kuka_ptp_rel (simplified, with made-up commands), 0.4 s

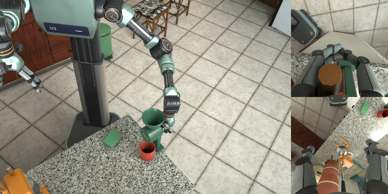R joints 106 -22 11 7 -116 -66, 624 3 1442, 0 0 -100, 0 100 0, 126, tips 0 -75 146, 12 74 147, -12 74 147. L joints -5 51 75 56 -77 -143, 373 561 922, -1 -6 -100, 65 76 -5, 0, tips 0 6 144, 12 -3 146, -12 -3 146. Torso joints 906. Camera 1259 516 2170, -67 -5 -74, -12 99 4

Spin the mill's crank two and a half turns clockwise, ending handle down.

L: PTP_REL {A1 6.14, A2 -0.69, A3 -7.59, A4 -1.16, A5 4.63, A6 -5.94}
L: SET_thumb({thumb_x 0.0, thumb_y 4.7, thumb_z 0.8})
L: SET_index({index_x 0.0, index_y -4.7, index_z 0.8})
L: SET_middle({middle_x 0.0, middle_y -4.5, middle_z 0.9})
